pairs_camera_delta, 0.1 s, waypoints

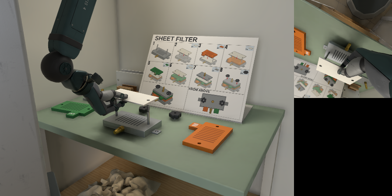R -72 2 809, 75 -15 65, -14 91 38, 0, tips 15 42 125, 16 56 126, 6 45 63. Base. Camera 361, -2 -95 -32

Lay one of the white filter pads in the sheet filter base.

position x=-1 y=+9 z=+3 thumb thumb_x=+2 thumb_y=+12 thumb_z=-4 index index_x=+2 index_y=-14 index_z=-5 middle middle_x=+0 middle_y=+0 middle_z=+0 | base forward=+1 left=+0 turn_left=+0.0
